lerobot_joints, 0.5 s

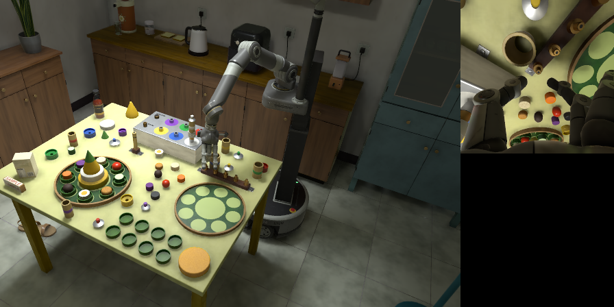R joints -53 55 18 76 -36 54 -52, 368 621 959, 6 9 -99, -42 91 5, 39, tips 0 -32 175, 30 123 158, 0 30 178, -30 123 158. Torso joints 871. Base. Camera -55 2080 2133, 16 -78 -60, -96 -25 8
{"j1.pos": -53.1, "j2.pos": 54.9, "j3.pos": 17.7, "j4.pos": 76.2, "j5.pos": -35.7, "j6.pos": 53.6, "j7.pos": -51.8, "grip.pos": 26, "thumb_x.pos": 0.0, "thumb_y.pos": -32.1, "thumb_z.pos": 175.5, "index_x.pos": 30.3, "index_y.pos": 123.3, "index_z.pos": 158.4, "middle_x.pos": 0.0, "middle_y.pos": 30.1, "middle_z.pos": 178.1, "ring_x.pos": -30.3, "ring_y.pos": 123.3, "ring_z.pos": 158.4, "t1.pos": 871.5, "forward.pos": 0.0, "left.pos": 0.0, "turn_left.pos": 0.0}

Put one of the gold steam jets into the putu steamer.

{"j1.pos": -53.4, "j2.pos": 56.1, "j3.pos": 17.7, "j4.pos": 75.7, "j5.pos": -35.7, "j6.pos": 52.2, "j7.pos": -51.4, "grip.pos": 26, "thumb_x.pos": 0.0, "thumb_y.pos": -32.3, "thumb_z.pos": 175.7, "index_x.pos": 30.3, "index_y.pos": 125.3, "index_z.pos": 156.3, "middle_x.pos": 0.0, "middle_y.pos": 30.5, "middle_z.pos": 177.8, "ring_x.pos": -30.3, "ring_y.pos": 125.3, "ring_z.pos": 156.3, "t1.pos": 871.5, "forward.pos": 0.0, "left.pos": 0.0, "turn_left.pos": 0.0}
